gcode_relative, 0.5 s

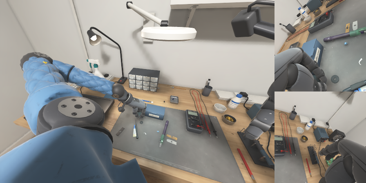R 426 73 352, 0 0 -100, 100 0 0, 96, tips 17 -13 122, 29 106 124, 6 107 125, -18 107 121. L 354 436 36, 2 0 -100, -97 25 -2, 0, tips 15 -39 123, 24 -53 125, 6 -44 64, -13 -42 57. Camera 145 79 508, 39 72 -58, 88 -48 0

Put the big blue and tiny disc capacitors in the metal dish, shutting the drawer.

T2 G91 G1 X2.8 Y0.1 Z12.5
T2 M100 (middle) 0.0 -1.0 0.1
T2 M100 (ring) -0.1 -1.0 0.1
